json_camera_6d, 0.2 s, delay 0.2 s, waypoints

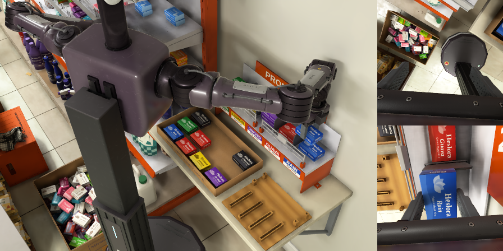R 448 23 1591, 5 70 72, 82 -44 37, 55. L -325 -153 1818, 5 69 72, 86 34 -39, 110. Base. Camera 2240, -5 -70 -72
{"right": {"position": [0.448, 0.023, 1.591], "rotation": [-0.570, -0.570, 0.592, 0.820, -0.435, 0.371], "gripper": 0.055}, "left": {"position": [-0.325, -0.153, 1.818], "rotation": [0.516, -0.633, 0.577, 0.855, 0.342, -0.390], "gripper": 0.110}, "base": [0.000, 0.000, 0.000]}

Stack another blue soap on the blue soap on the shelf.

{"right": {"position": [0.470, 0.027, 1.588], "rotation": [-0.575, -0.565, 0.592, 0.817, -0.443, 0.369], "gripper": 0.052}, "left": {"position": [-0.326, -0.153, 1.818], "rotation": [0.516, -0.632, 0.578, 0.855, 0.342, -0.390], "gripper": 0.110}, "base": [0.000, 0.000, 0.000]}
